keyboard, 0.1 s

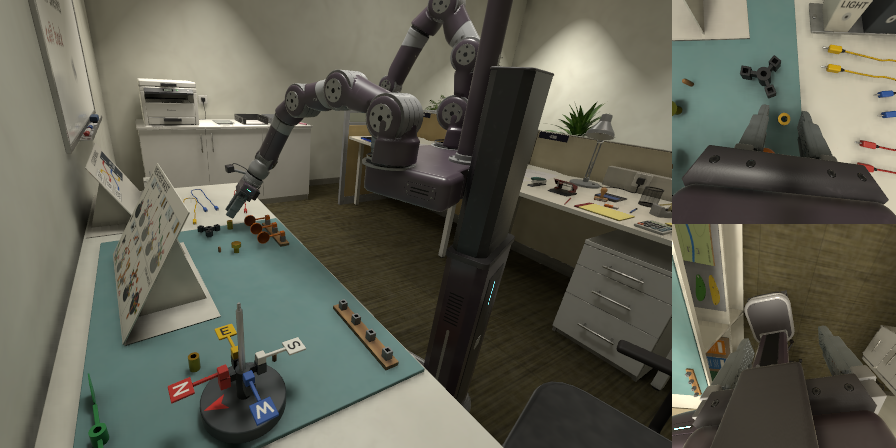R 187 235 1250, 0 100 0, 65 0 76, 94. L -341 451 1112, -54 82 -18, -31 1 95, 42. Base. Camera 528, 2 39 92, 100 -6 0

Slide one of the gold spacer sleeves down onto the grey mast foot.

L> s1
